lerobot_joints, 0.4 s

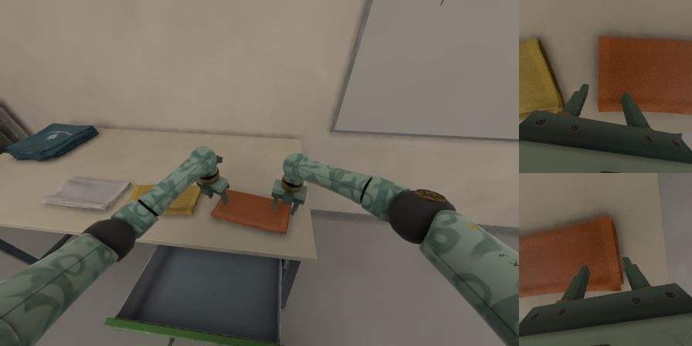R joints 80 6 -91 54 108 -88 82, 565 -30 877, 0 10 -99, -13 -99 -10, 60. L joints 54 24 -41 73 80 -115 46, 582 230 884, 13 -2 -99, -33 -94 -3, 60. Torso joints 355. Base. Head 7 40. Camera 145 11 1401, 76 9 -64, 12 -99 0
{"right_j1.pos": 80.1, "right_j2.pos": 6.1, "right_j3.pos": -91.2, "right_j4.pos": 54.0, "right_j5.pos": 108.3, "right_j6.pos": -88.0, "right_j7.pos": 81.7, "right_grip.pos": 54, "left_j1.pos": 54.1, "left_j2.pos": 23.6, "left_j3.pos": -40.8, "left_j4.pos": 73.2, "left_j5.pos": 80.3, "left_j6.pos": -115.4, "left_j7.pos": 46.4, "left_grip.pos": 54, "t1.pos": 355.1, "forward.pos": 0.0, "left.pos": 0.0, "turn_left.pos": 0.0, "pan.pos": 7.0, "tilt.pos": 40.0}

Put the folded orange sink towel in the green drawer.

{"right_j1.pos": 79.7, "right_j2.pos": 5.8, "right_j3.pos": -91.1, "right_j4.pos": 53.1, "right_j5.pos": 108.0, "right_j6.pos": -87.6, "right_j7.pos": 81.0, "right_grip.pos": 54, "left_j1.pos": 58.1, "left_j2.pos": 19.3, "left_j3.pos": -39.8, "left_j4.pos": 61.0, "left_j5.pos": 82.3, "left_j6.pos": -115.3, "left_j7.pos": 47.7, "left_grip.pos": 54, "t1.pos": 355.1, "forward.pos": -0.2, "left.pos": 0.1, "turn_left.pos": 0.0, "pan.pos": 7.1, "tilt.pos": 40.0}
